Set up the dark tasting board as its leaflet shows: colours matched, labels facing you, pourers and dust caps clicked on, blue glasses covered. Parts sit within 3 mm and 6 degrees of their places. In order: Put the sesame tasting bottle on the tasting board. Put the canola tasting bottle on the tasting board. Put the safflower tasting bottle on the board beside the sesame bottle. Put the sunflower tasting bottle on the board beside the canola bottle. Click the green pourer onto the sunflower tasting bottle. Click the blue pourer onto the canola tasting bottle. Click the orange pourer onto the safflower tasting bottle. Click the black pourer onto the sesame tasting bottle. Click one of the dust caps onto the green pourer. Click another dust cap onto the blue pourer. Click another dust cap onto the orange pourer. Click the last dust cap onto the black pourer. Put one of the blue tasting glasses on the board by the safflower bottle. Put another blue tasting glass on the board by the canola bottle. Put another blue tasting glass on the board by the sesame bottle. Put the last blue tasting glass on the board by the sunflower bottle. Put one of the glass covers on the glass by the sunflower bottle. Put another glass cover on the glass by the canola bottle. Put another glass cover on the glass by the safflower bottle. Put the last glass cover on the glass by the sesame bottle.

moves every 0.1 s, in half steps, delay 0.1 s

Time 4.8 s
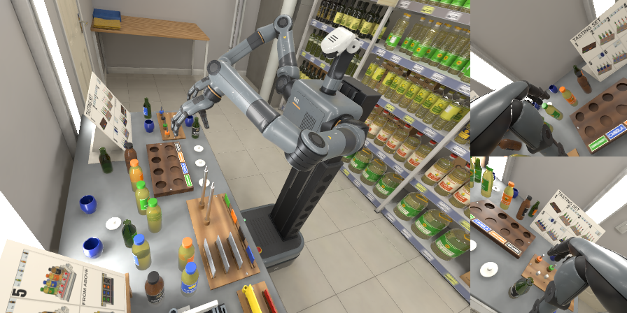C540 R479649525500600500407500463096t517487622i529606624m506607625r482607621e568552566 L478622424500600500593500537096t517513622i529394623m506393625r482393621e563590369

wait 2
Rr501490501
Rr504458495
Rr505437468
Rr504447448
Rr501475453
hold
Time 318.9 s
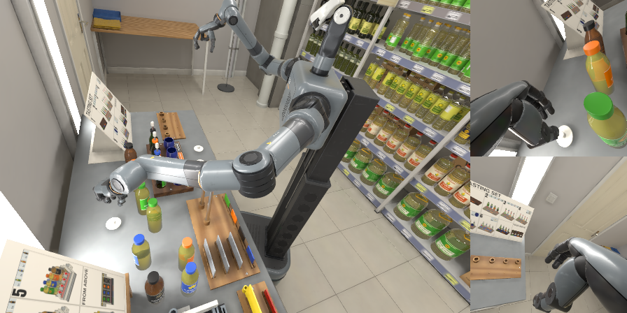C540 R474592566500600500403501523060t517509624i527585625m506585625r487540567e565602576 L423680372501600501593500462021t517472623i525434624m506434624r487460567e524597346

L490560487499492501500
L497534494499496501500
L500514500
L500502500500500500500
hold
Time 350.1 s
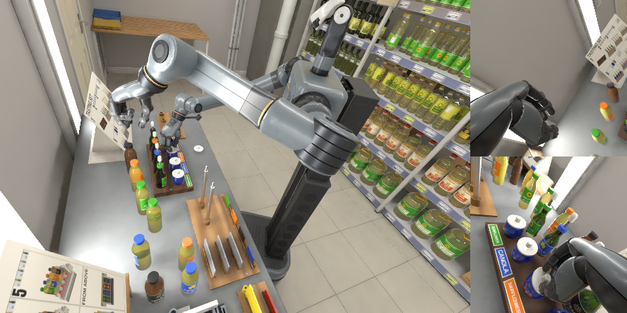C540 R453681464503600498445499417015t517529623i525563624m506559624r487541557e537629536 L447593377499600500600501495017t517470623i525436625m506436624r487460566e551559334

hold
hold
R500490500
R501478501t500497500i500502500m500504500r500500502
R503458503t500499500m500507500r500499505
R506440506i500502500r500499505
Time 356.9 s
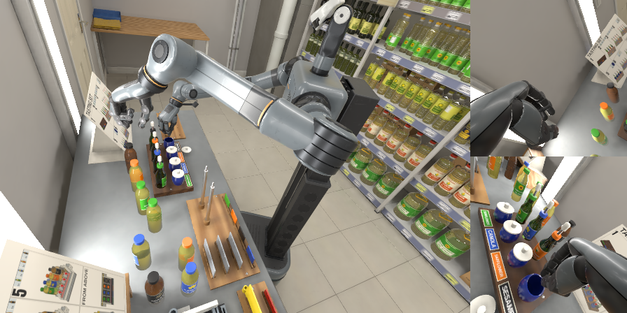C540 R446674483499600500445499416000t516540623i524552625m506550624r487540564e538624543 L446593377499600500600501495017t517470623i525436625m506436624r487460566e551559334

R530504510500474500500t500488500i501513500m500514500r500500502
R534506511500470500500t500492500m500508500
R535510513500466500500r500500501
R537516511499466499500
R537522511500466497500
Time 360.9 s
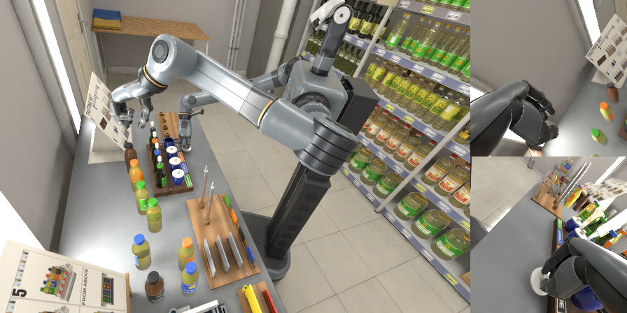C540 R467694489499600500511500401005t517534623i524558625m506554624r487540561e541627544 L446593377499600500600500495017t517470623i525436625m506436624r487460566e551559334

R482414493501508499500r500500497
R475410492501510499500r500501497e480466511
R467412490500510500500t501509497e476466507
R460418489500512500500e475470497
R450442485499518499500r500501499e467476482
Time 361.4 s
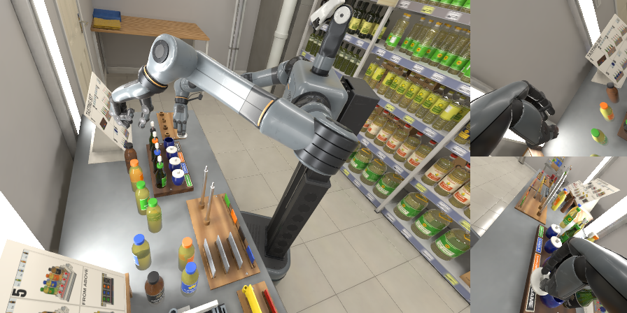C540 R460671487499600500503500400005t516535623i524558625m506554624r487541557e538620548 L447593377499600500600500495017t517470623i525436625m506436624r487460566e551559334

R438468483499522499500m500497499
R441508483500520500500t501510497i499492497r500501499
R450536485501518501500t501511497
R472544492
R489534497499504501500
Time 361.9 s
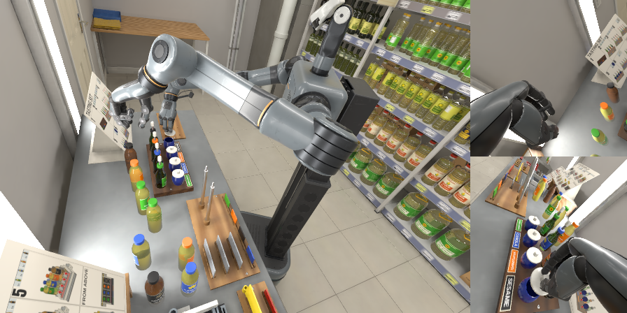C540 R446671483500600500485500401004t516535623i524557625m506554624r486543556e529617538 L446593377499600500600500495017t517470623i525436625m506436624r487460566e551559334

R499520501499502501500
hold
R500500500
hold
R500500500501500501500
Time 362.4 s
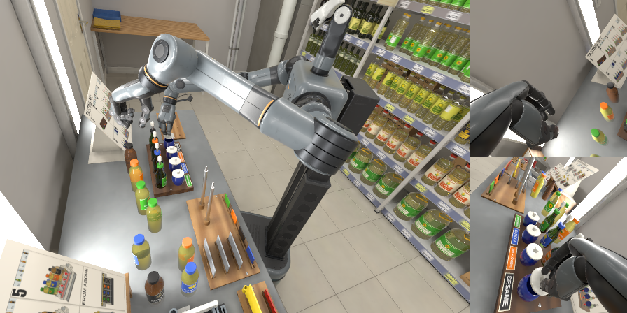C540 R445674483500600500484500401004t516535623i524557625m506554624r486543556e529618537 L447593377499600500600501495017t517470623i525436625m506436624r487460566e551559334

R501504501503500500500
R504508501506500497500
R504512501506500497500
R503514500504500499500
R500514500
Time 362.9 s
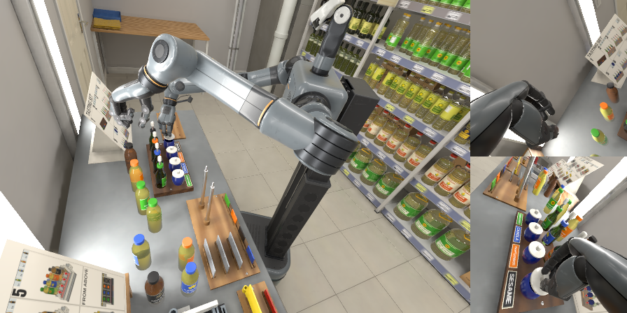C540 R446676483501600503484503401004t516535623i524557625m506554624r486543556e528617537 L447593377499600500600501495017t517470623i525436625m506436624r487460566e551559334

R499512499
R499512499
R499512499
R499512499
R499510499
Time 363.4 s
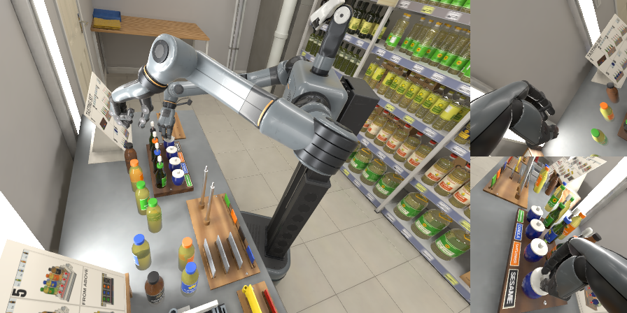C540 R446679483501600504484504401004t516535623i524557625m506554624r486543556e528618535 L447593377499600500600501495017t517470623i525436625m506436624r487460566e551559334

R500506500
hold
Rt503511496i499492497
hold
Rt502509498i499494498m500498500
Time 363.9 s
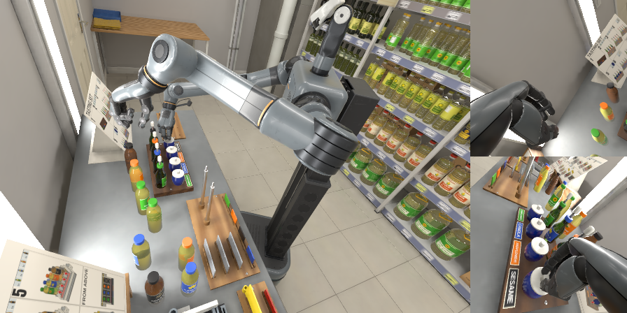C540 R445680483501600504484504401004t516535623i524557625m506554624r486543556e528619534 L447593377499600500600501495017t517470623i525436625m506436624r487460566e551559334

Rt500503500i500498500m500499500
Rt499500500i500501500m500501500
Rt499499500i500501500m500502500
R500502500t500498500i500502500m500503500
Rt500498500i500502500m500503500
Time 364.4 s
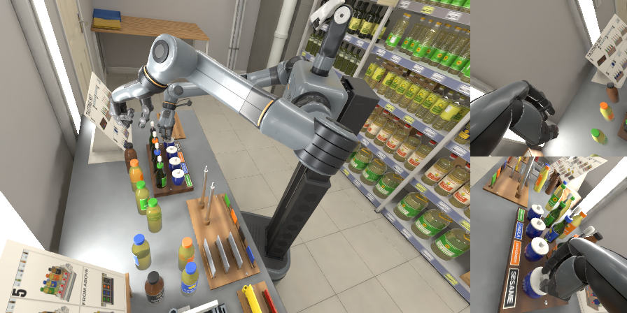C540 R445681483501600504484504401008t516532624i525559625m506555624r486543556e528619534 L447593377499600500600501495017t517470623i525436625m506436624r487460566e551559334

Rt500495500i501506500m500508500r500499502
Rm500508500r500499505
Rt501499499i500503499m500506500r500497506
Rr500498506
Rt501501500r500499505
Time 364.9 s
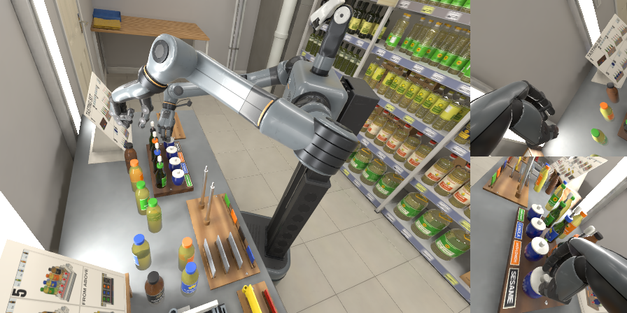C540 R445681483501600504484504401018t517529623i525564624m506564624r487540562e528619534 L447593377499600500600501495017t517470623i525436625m506436624r487460566e551559334

Rr500500504
hold
hold
R500490500r500500501
R501478501t500497500i500503500m500503500
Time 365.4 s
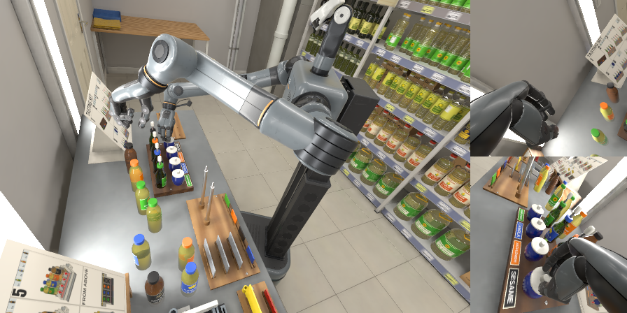C540 R445680483501600504484504401018t517529624i525564624m506564624r487540566e528618534 L447593377499600500600501495017t517470623i525436625m506436624r487460566e551559334

R506454503t500491500i501509500m500509500
R513434504t500486500i501514500m500514500
R524416510t500483500i502517500m500517500
R537408514497500500500t500486500i501513500m500513500
R547408518e527480561
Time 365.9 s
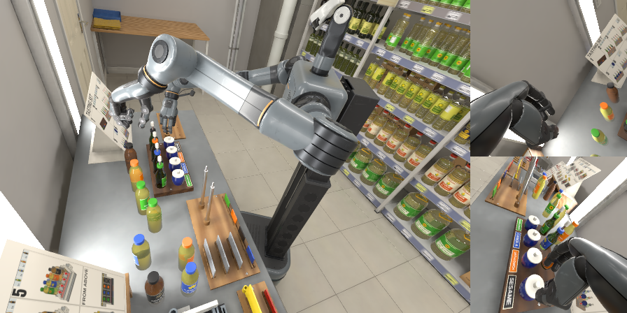C540 R449664484500600504484504401049t517514624i527580624m506580624r487540567e530616541 L446593377500600500600500495017t517470623i525436625m506436624r487460566e551559334

R555410521497500500500
R562416525497500500500t500499500
R567424527496500499500
R564452524496498499500
R554480520
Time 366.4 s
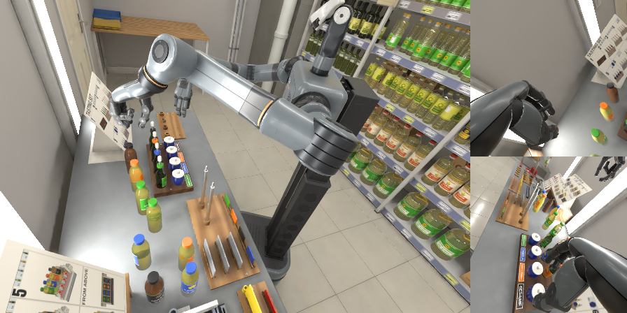C540 R464642490499600501484501401060t517508624i527585624m506585624r487540567e539612557 L447593377500600500600500495017t517470623i525436625m506436624r487460566e551559334

R535504513499500499500
R516516507
R506516503
hold
hold
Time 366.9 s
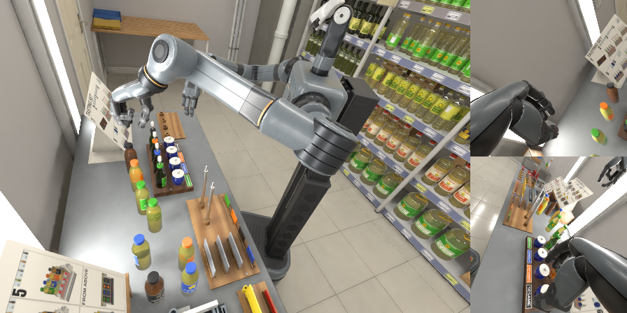C540 R471643493499600500484500401060t517508624i527585624m506585624r487540567e547613562 L446593377499600500600501495017t517470623i525436625m506436624r487460566e551559334

hold
hold
hold
hold
hold
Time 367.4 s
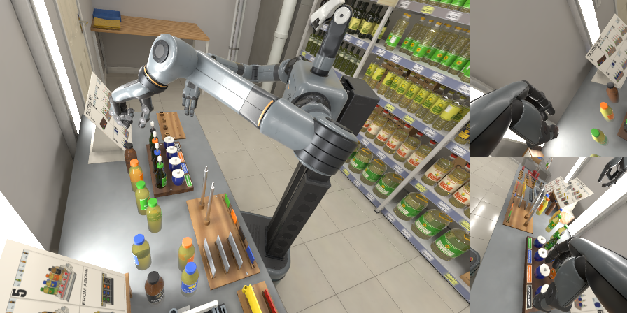C540 R471643493499600500484500401060t517508624i527585624m506585624r487540567e547613562 L447593377499600500600501495017t517470623i525436625m506436624r487460566e551559334

hold
hold
hold
hold
hold
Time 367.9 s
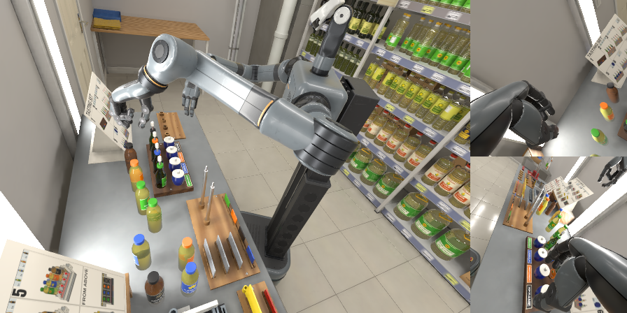C540 R471643493499600500484500401060t517508624i527585624m506585624r487540567e547613562 L447593377499600500600501495017t517470623i525436625m506436624r487460566e551559334

done
